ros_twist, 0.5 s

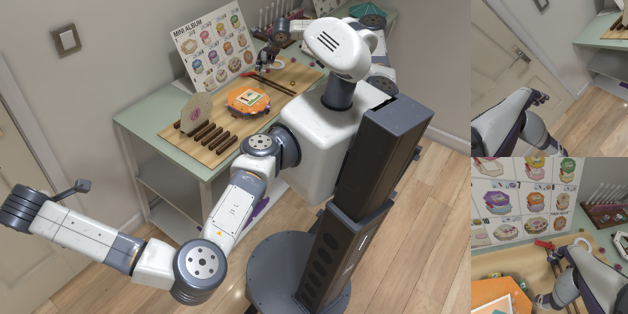R 618 -229 97, -11 34 -93, 84 -47 -27, 70, tips 15 4 124, 24 89 125, 7 90 125, -10 40 66, -22 39 60. L 229 703 223, 0 0 -100, -100 0 0, 96, tips 15 12 123, 21 -106 124, 4 -106 125, -13 -107 122, -28 -104 102. Base. Camera -374 631 925, 55 -41 -72, -58 -81 1

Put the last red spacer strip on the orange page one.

right_twist: {linear: {x: 0.076, y: -0.010, z: -0.014}, angular: {x: -0.12, y: -0.40, z: 1.23}}
right_gripper: {position: 0.070}
right_thumb: {thumb_x: 0.000, thumb_y: 0.000, thumb_z: 0.000}
right_index: {index_x: 0.000, index_y: 0.000, index_z: 0.000}
right_middle: {middle_x: 0.000, middle_y: 0.000, middle_z: 0.000}
right_ring: {ring_x: 0.000, ring_y: 0.000, ring_z: 0.000}
right_little: {little_x: 0.000, little_y: 0.000, little_z: 0.000}
left_twist: {linear: {x: 0.000, y: 0.000, z: 0.000}, angular: {x: 0.00, y: 0.00, z: 0.00}}
left_gripper: {position: 0.096}
left_thumb: {thumb_x: 0.000, thumb_y: 0.000, thumb_z: 0.000}
left_index: {index_x: 0.000, index_y: 0.000, index_z: 0.000}
left_middle: {middle_x: 0.000, middle_y: 0.000, middle_z: 0.000}
left_ring: {ring_x: 0.000, ring_y: 0.000, ring_z: 0.000}
left_little: {little_x: 0.000, little_y: 0.000, little_z: 0.000}
cmd_vel: {linear: {x: 0.000, y: 0.000}, angular: {z: 0.000}}
